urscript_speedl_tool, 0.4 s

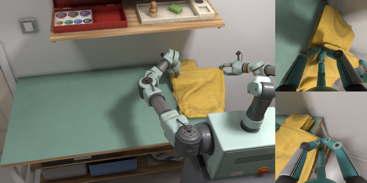R 545 1141 1383, -66 47 59, 69 69 22, 0, tips 0 -4 148, 5 4 148, -10 7 148. L 238 1133 1329, 21 85 49, 33 -53 78, 1, tips 0 7 148, 7 -2 148, -11 -5 147. Base. Camera 1993, 1 70 71, 100 -1 0

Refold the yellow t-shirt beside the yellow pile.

speedl(in_tool([-0.002, -0.006, 0.004, 0.00, 0.00, 0.00]), a=5) # right
rq_move(185) # right
set_thumb([0.000, 0.000, 0.000]) # right
set_index([0.000, 0.000, 0.000]) # right
set_middle([0.000, 0.000, 0.000]) # right
speedl(in_tool([0.000, -0.001, -0.001, 0.00, 0.00, 0.00]), a=5) # left
rq_move(255) # left
set_thumb([0.000, -0.007, 0.000]) # left
set_index([-0.005, 0.002, 0.000]) # left
set_middle([0.014, 0.007, 0.000]) # left
set_base([0.000, 0.000, 0.000])
